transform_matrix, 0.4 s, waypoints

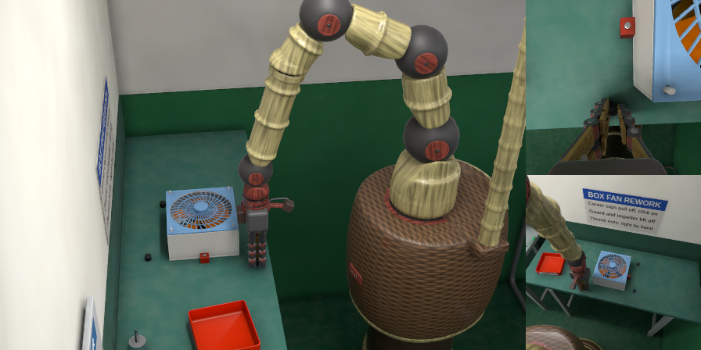R 417 -136 23, 0 0 -100, -27 -96 0, 15. Base. Camera 962 1227 1344, -31 -75 -59, -92 38 0
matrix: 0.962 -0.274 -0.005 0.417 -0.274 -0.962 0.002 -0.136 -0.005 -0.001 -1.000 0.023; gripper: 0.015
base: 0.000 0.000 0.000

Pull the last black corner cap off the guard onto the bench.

matrix: 0.962 -0.274 -0.007 0.418 -0.274 -0.962 0.003 -0.136 -0.008 -0.001 -1.000 0.021; gripper: 0.026
